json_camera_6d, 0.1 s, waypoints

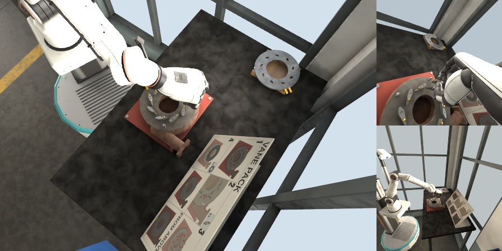R 3 -100 870, 7 32 95, 99 -12 -3, 0, tips 25 51 154, 26 79 157, 10 64 89, -15 61 79, -32 60 72. Base. Camera 881, 0 -32 -95
{"arm": {"position": [0.003, -0.100, 0.870], "rotation": [-0.106, -0.940, 0.323, 0.992, -0.122, -0.031], "gripper": 0.000, "thumb": [0.025, 0.051, 0.154], "index": [0.026, 0.079, 0.157], "middle": [0.010, 0.064, 0.089], "ring": [-0.015, 0.061, 0.079], "little": [-0.032, 0.060, 0.072]}, "base": [0.000, 0.000, 0.000]}

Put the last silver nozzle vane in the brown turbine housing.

{"arm": {"position": [-0.003, -0.090, 0.876], "rotation": [-0.083, -0.939, 0.333, 0.994, -0.100, -0.034], "gripper": 0.000, "thumb": [0.025, 0.057, 0.152], "index": [0.027, 0.073, 0.154], "middle": [0.010, 0.063, 0.090], "ring": [-0.014, 0.061, 0.080], "little": [-0.031, 0.060, 0.072]}, "base": [0.000, 0.000, 0.000]}
